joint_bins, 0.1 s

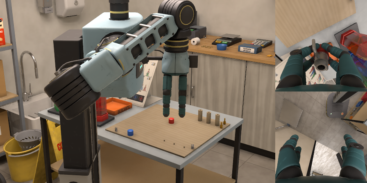R joints 108 104 -70 142 -62 115 134, 240 -339 487, 0 0 -100, 0 100 0, 112, tips 19 -66 131, 19 66 131, -19 66 131, -19 -66 131. L joints -33 27 90 73 34 -98 -53, -39 692 177, 0 0 -100, -86 -51 0, 3, tips 21 8 127, 19 -11 129, -19 -14 130, -19 15 131. Torso joints 860. Base. Camera 257 -1265 839, -11 94 -33, 99 11 -1

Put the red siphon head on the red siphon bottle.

128 128 128 128 128 128 128 255 128 128 128 128 128 128 128 128 128 128 128 128 130 125 135 134 124 122 148 0 128 128 128 128 128 128 128 128 128 128 128 128 128 128 128 128
